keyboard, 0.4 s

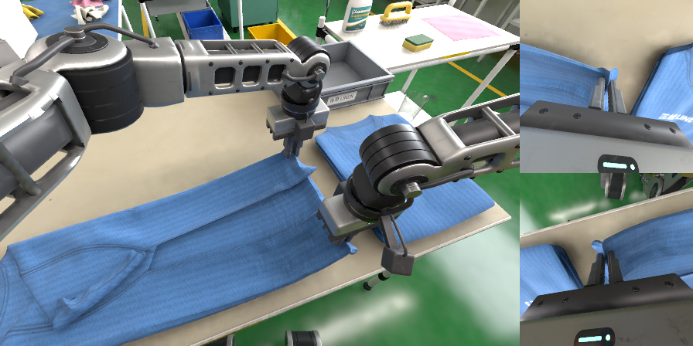R 145 404 166, 0 100 0, -95 0 -32, 8. L 73 404 368, 0 100 1, 95 -1 32, 8. Base. Head 0 53. Camera 485, 0 80 60, 100 0 0

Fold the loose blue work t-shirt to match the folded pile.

R> r1 x1 L> r2 x1
